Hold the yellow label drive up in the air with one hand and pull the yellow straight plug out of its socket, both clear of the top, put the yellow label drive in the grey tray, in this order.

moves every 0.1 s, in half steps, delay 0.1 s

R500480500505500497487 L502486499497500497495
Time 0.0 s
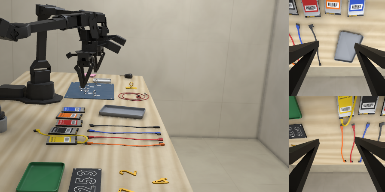C514 R455565543499600498495502600066 L456566626498600501497499600066

R499492502 L498480491493500496500
R495510503505498497480 L495472478487500495492
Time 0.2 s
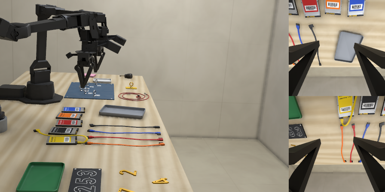C514 R455565543499600498495502600053 L455566626498600501497499600061

R490544506507496496500 L489458456475500493500
R483578510509492496484 L481438431463498492495
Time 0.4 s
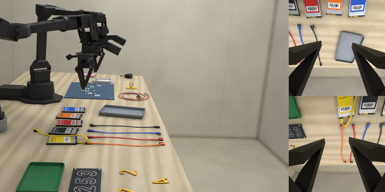C514 R455569543498600498495502600041 L455566624497600498496502600057

R478598515512488495500 L472420410451498489500
R477610519512486495500 L469408397445498488495
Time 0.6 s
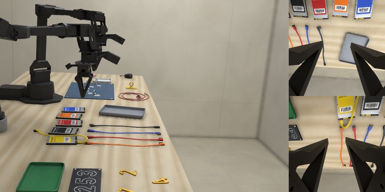C514 R453579544498600499493501600028 L453563618498599488495512599052

R479610519512488495500 L465404394441498487500
R483608516510490494500 L465402394441498487495
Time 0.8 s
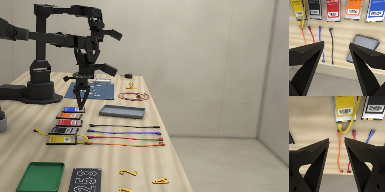C514 R452588545500600502490498599028 L451558610500597474495526597047

R488600513507492496500 L465400396441498487500
R492582508 L465398394441498489495
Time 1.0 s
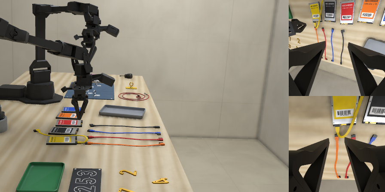C514 R451597546500600503488497599028 L448553602502592461495539592042

R496554507 L463396393441498489500
R497526505 L463396395441498489500
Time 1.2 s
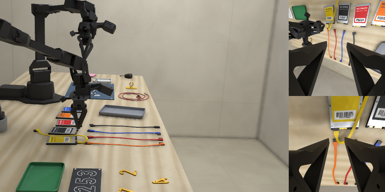C514 R450603546501600504487496599028 L446548594504586449495551586037

R498508506 L465398402443498489500
L467404413447500488500
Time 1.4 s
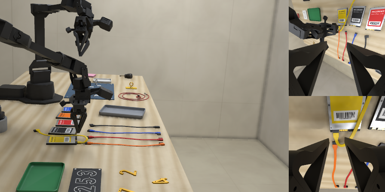C514 R450605546501600504487496599028 L443543586505578437496563578037

L473420435459498491500
L479436460471500492500
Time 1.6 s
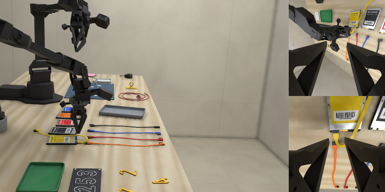C514 R450605547501600504487496599028 L441538580507570429497571570037

L486452482481500495500
hold
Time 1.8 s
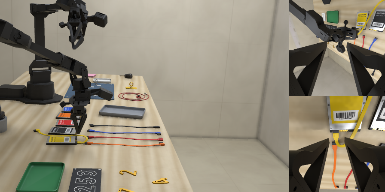C514 R450605547501600504487496599028 L441537578507567426497574567037

hold
L493470502
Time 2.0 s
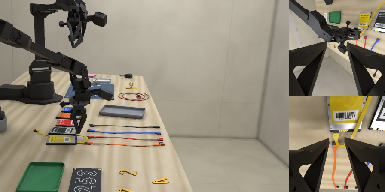C514 R450605547501600504487496599028 L441536577507566425496575566037

hold
R498498506
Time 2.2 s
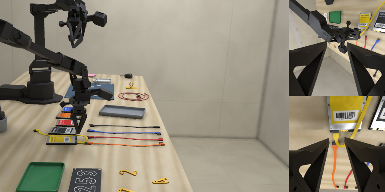C514 R450605547501600504487496599028 L441536577507566425496575566037

R501506504504500499495
R501518504506500500500
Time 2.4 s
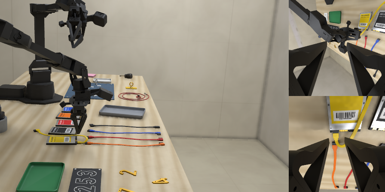C514 R450606547501600504487496599028 L441536577507566425496575566037

R503532503508500500494
R505538503
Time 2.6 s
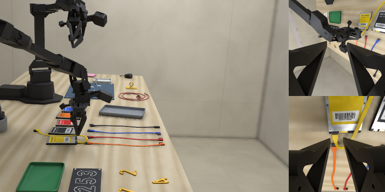C514 R450609547501600506487495599022 L441536577507566425496575566037

R508538502
R508528500504502499500
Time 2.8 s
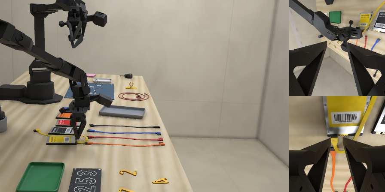C514 R450613547500600507487494599022 L441536577507566425496575566037

R506516502
hold
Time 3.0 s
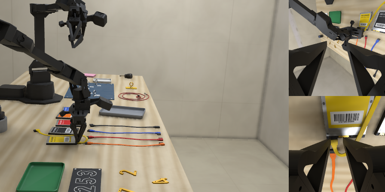C514 R450613547501600507487493599022 L441536577507566425496575566037

hold
R504508499500500500503
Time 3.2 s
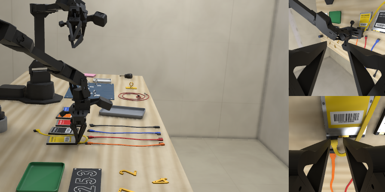C514 R450613547501600508487492599023 L441536577507566425496575566037

R505500497
R505490495
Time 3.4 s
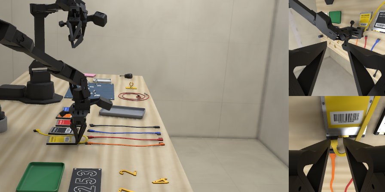C514 R450613548501600508487492599025 L441536577507566425496575566037

R511476490
R515462489
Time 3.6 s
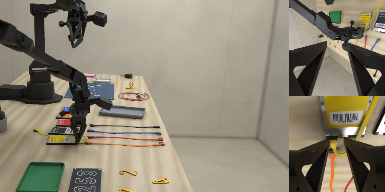C514 R450613547500600507487493599025 L441536577507566425496575566037

R519462490
R521464499
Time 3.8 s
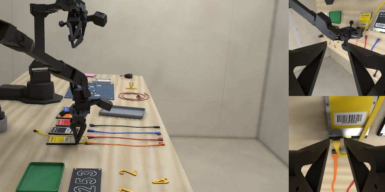C514 R451613545498600505487495599026 L441536577507566425496575566037

R519478507
R516490510
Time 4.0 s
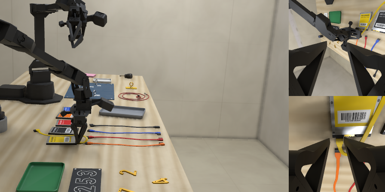C514 R451613544498600504487495599026 L441536577507566425496575566037

R513500512
R511510507
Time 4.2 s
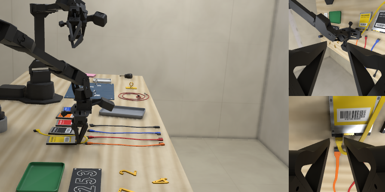C514 R452613545500600506487494599026 L441536577507566425496575566037

hold
R506504502
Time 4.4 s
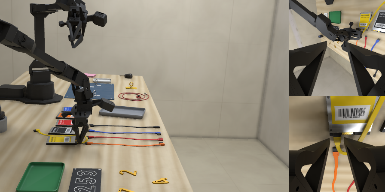C514 R452615546500600507487493599026 L441536577507566425496575566037

hold
hold
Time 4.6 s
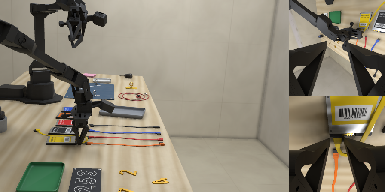C514 R452615546500600507487493599026 L441536577507566425496575566037

R506494502502502499474
hold
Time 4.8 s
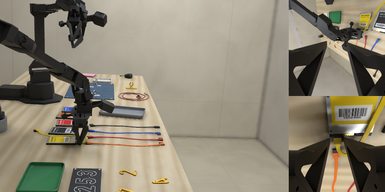C514 R452615546500600507487493599025 L441536577507566425496575566037

hold
R504494509505500497500
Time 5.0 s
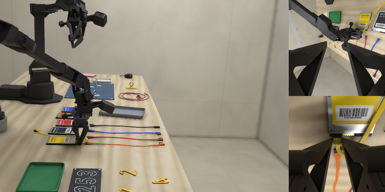C514 R453615544500600506488494599013 L441536577507566425496575566037

hold
hold
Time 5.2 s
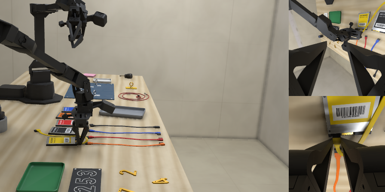C514 R453615544500600506488494599013 L441536577507566425496575566037

R503490511
R503484511
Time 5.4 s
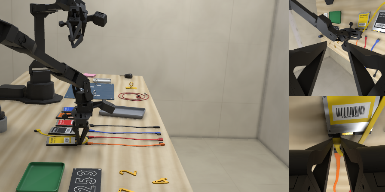C514 R453615545500600506488494599013 L441536577507566425496575566037

R503470513
R502452515506504500500
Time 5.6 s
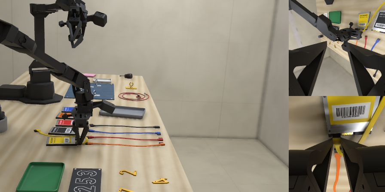C514 R453615544500600506488494599013 L440536577507566425496575566037

R504432517510510501500
R505414520516518502500
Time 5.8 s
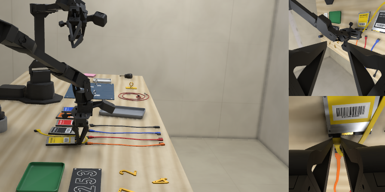C514 R452614544498600505489495599013 L440536577507566425496575566037

R508398518524526504500
R510392517527534507500
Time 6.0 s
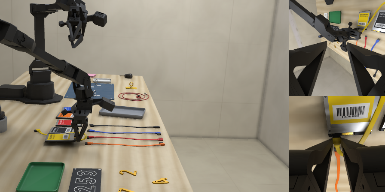C514 R451609545496600508495492600013 L440536577507566425496575566037

R511392513531542508500
R510394511532544510500
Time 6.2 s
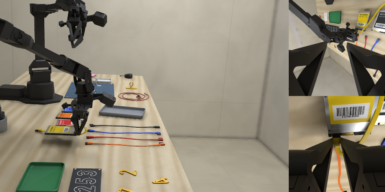C514 R452604546494599514506486599013 L440536577507566425496575566037

R506396510532544510500
R503400505530544512500
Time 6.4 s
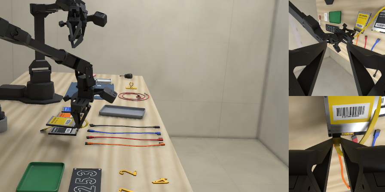C514 R452598546492597522518480596013 L440536577507566425496575566037

R501402504530544512500
R501402504530544512500
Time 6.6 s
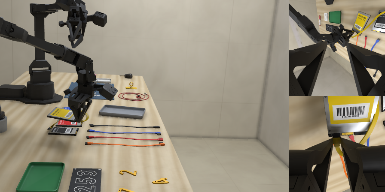C514 R452592546491595529531475592013 L440536577507566425496575566037

R501402504530544512500
R501402502530544512500
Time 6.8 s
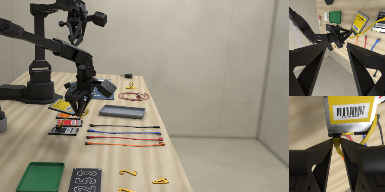C514 R451587547491593536543471586013 L440536577507566425496575566037

R501402502532544512500
R501402502532544512500
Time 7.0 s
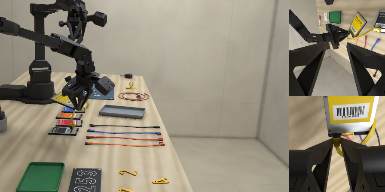C514 R451582547492590543554468578013 L440536577507566425496575566037

R502402501532544512500
R500404500530544512500
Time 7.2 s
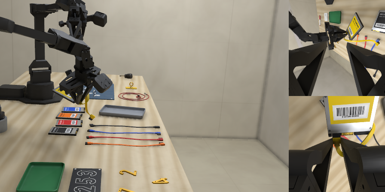C514 R451576547493587550564466569013 L440536577507566425496575566037

R500404500530544512500
R499406502530544512500
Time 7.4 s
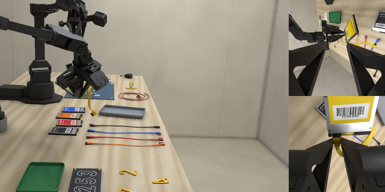C514 R451571547496583555573465558013 L440536577507566425496575566037

R500410500527540509500
R501420498525534507500
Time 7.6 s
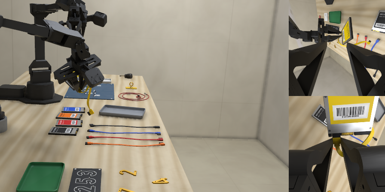C514 R451566547499580561581465547013 L440536577507566425496575566037

R501434498520524503500
R501448498514516502500
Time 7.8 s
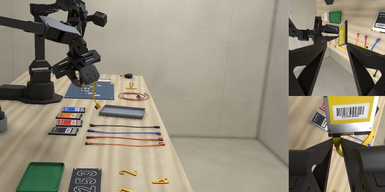C514 R451562547502577564585465539013 L440536577507566425496575566037

R502458499511510499500
hold
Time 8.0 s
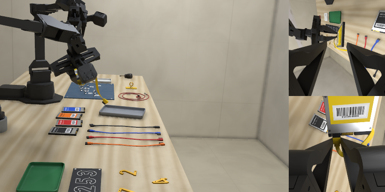C514 R451561547503576565587466536013 L440536577507566425496575566037

hold
hold
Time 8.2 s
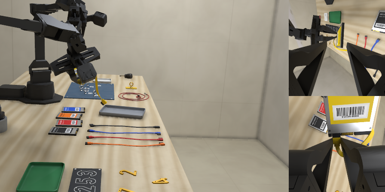C514 R451561547503576565587465536013 L440536577507566425496575566037

hold
hold
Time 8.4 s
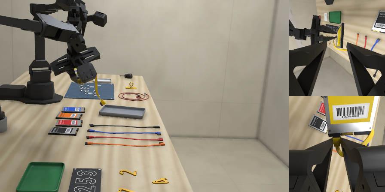C514 R451561547503576565587465536013 L440536577507566425496575566037

hold
hold
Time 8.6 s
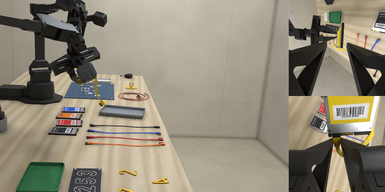C514 R451561547504576565587465536013 L440536577507566425496575566037

hold
hold
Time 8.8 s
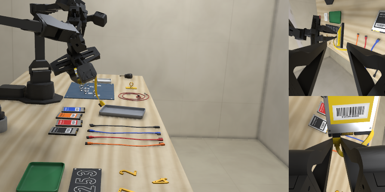C514 R451561547504576565587465536013 L440536577507566425496575566037

hold
hold
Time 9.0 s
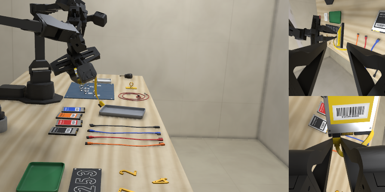C514 R451561547504576565587465536013 L440536577507566425496575566037

hold
hold
